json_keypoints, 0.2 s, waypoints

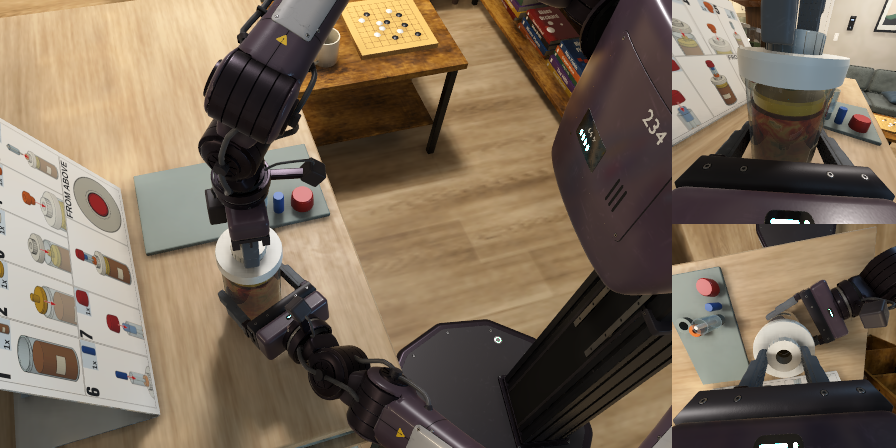R 537 -62 173, 0 0 -100, -12 99 0, 46. L 538 -63 59, 54 -82 -20, -83 -55 0, 85. Base. Camera 513 390 884, -12 -55 -83, -99 12 6
{"right": {"points": [537.2, -61.6, 293.5, 541.0, -94.5, 173.5, 533.1, -28.7, 173.5]}, "left": {"points": [473.2, 35.1, 83.8, 494.0, -92.0, 59.3, 582.0, -33.8, 59.2]}, "base": [0.0, 0.0, 0.000]}

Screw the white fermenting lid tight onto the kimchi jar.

{"right": {"points": [536.9, -61.5, 293.2, 541.5, -101.6, 173.2, 532.0, -21.8, 173.1]}, "left": {"points": [473.1, 34.9, 84.0, 498.0, -89.5, 59.1, 578.0, -36.5, 59.1]}, "base": [0.1, 0.0, -0.001]}
